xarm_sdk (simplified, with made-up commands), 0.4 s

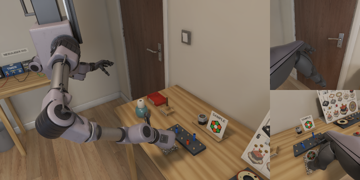R 395 -449 87, 26 64 -72, 86 -50 -13, 39, tips 15 10 124, 24 83 126, 5 43 74, -11 41 66, -27 37 59. L 287 329 159, 75 -15 -65, -48 -79 -38, 96, tips 15 12 123, 26 -105 124, 5 -106 125, -16 -106 122, -40 -102 103. Base. Camera 106 -1078 753, 22 84 -50, 95 -30 -10
right.set_servo_cartesian([395.0, -448.8, 87.3, -169.6, -42.8, 52.7])
right.set_gripper_position(341)
right.move_thumb(14.8, 9.5, 123.9)
right.move_index(23.7, 82.7, 125.5)
right.move_middle(5.0, 43.4, 73.9)
right.move_ring(-11.3, 40.5, 65.9)
right.move_little(-27.0, 37.4, 59.5)
left.set_servo_cartesian([287.4, 328.6, 159.3, -149.6, -41.2, -52.7])
left.set_gripper_position(850)
left.move_thumb(15.0, 12.0, 123.1)
left.move_index(25.9, -105.4, 124.4)
left.move_middle(5.0, -106.2, 125.3)
left.move_ring(-16.1, -106.4, 121.7)
left.move_little(-39.7, -102.0, 103.2)
base.move(0.0, 0.0, 0.0)

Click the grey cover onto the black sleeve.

right.set_servo_cartesian([394.3, -449.6, 88.5, -169.6, -42.7, 53.2])
right.set_gripper_position(338)
right.move_thumb(14.7, 9.7, 123.9)
right.move_index(23.4, 83.1, 125.5)
right.move_middle(5.0, 43.4, 73.6)
right.move_ring(-11.5, 40.7, 65.3)
right.move_little(-27.3, 37.5, 59.3)
left.set_servo_cartesian([287.6, 328.3, 159.3, -149.6, -41.3, -52.7])
base.move(0.0, -0.2, 0.0)
